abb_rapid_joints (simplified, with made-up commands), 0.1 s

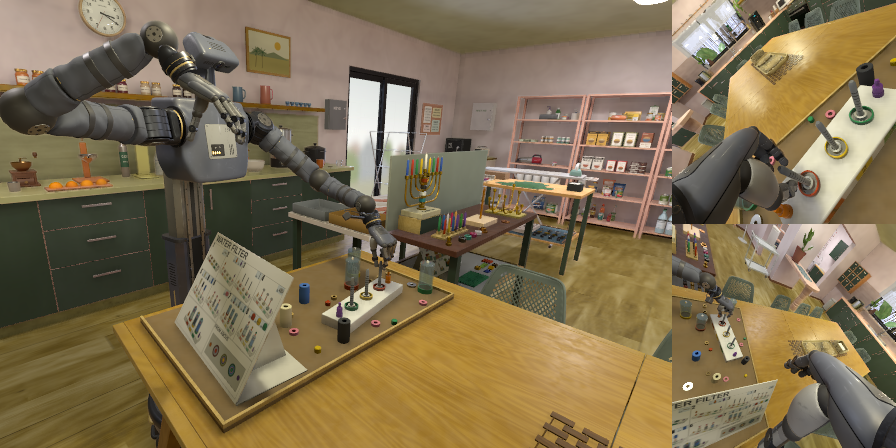R joints 103 76 -68 117 100 -83 14, 446 -297 1324, 0 -1 -100, 87 50 0, 96, tips 15 -12 123, 21 106 124, 4 106 125, -13 107 122, -28 104 102. L joints 40 33 -49 71 48 -44 4, 648 213 895, 4 -3 -100, -92 38 -5, 11, tips 15 -28 124, 15 -66 126, 7 -44 68, -10 -40 61, -21 -39 55. Torso joints 838. Base. Camera 1123 -863 1361, -50 82 -27, 85 53 3
T_ROB_R: MoveAbsJ [102.8,76.3,-68.4,116.6,100.0,-82.9,13.9], v10, fine, tool0;
T_ROB_R: g_MoveTo 96.0;
T_ROB_R: Set_thumb [15.0,-12.0,123.1];
T_ROB_R: Set_index [21.1,105.6,124.2];
T_ROB_R: Set_middle [4.0,106.3,125.3];
T_ROB_R: Set_ring [-12.5,106.7,121.6];
T_ROB_R: Set_little [-28.1,104.4,102.2];
T_ROB_L: MoveAbsJ [40.4,32.8,-49.4,71.3,47.6,-44.1,4.4], v10, fine, tool0;
T_ROB_L: g_MoveTo 11.3;
T_ROB_L: Set_thumb [14.7,-28.4,124.5];
T_ROB_L: Set_index [14.8,-65.7,125.7];
T_ROB_L: Set_middle [6.5,-43.7,67.8];
T_ROB_L: Set_ring [-10.1,-40.4,61.2];
T_ROB_L: Set_little [-21.3,-39.1,55.5];
Set_torso [837.6];
Set_base [0.0,0.0,0.0];

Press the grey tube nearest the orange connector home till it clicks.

T_ROB_L: MoveAbsJ [40.5,33.0,-49.3,71.7,47.6,-44.5,4.6], v20, fine, tool0;
T_ROB_L: g_MoveTo 11.6;
T_ROB_L: Set_thumb [14.8,-27.7,124.6];
T_ROB_L: Set_index [14.6,-65.4,125.6];
T_ROB_L: Set_middle [6.5,-44.7,71.9];
T_ROB_L: Set_ring [-10.1,-40.4,63.2];
T_ROB_L: Set_little [-21.4,-39.1,57.5];
